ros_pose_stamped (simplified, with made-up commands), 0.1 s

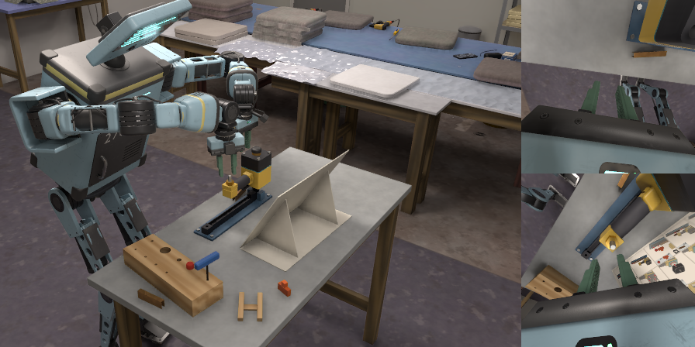R 468 72 193, 7 -3 -100, 60 80 2, 33. L 361 339 145, 1 0 -100, -16 -99 0, 29. Base. Camera 1351 -1208 1042, -45 75 -48, 86 52 2
right_pose: {position: {x: 0.4685, y: 0.0720, z: 0.1930}, orientation: {x: 0.319, y: 0.947, z: -0.004, w: 0.036}}
right_gripper: {position: 0.0326}
left_pose: {position: {x: 0.3608, y: 0.3389, z: 0.1455}, orientation: {x: -0.997, y: 0.081, z: -0.003, w: 0.001}}
left_gripper: {position: 0.0292}
base: {forward: 0.0000, left: 0.0000, turn_left: 0.000}

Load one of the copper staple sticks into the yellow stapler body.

right_pose: {position: {x: 0.4785, y: 0.0304, z: 0.1749}, orientation: {x: 0.290, y: 0.954, z: -0.005, w: 0.071}}
left_pose: {position: {x: 0.3608, y: 0.3383, z: 0.1458}, orientation: {x: -0.997, y: 0.081, z: -0.003, w: 0.001}}
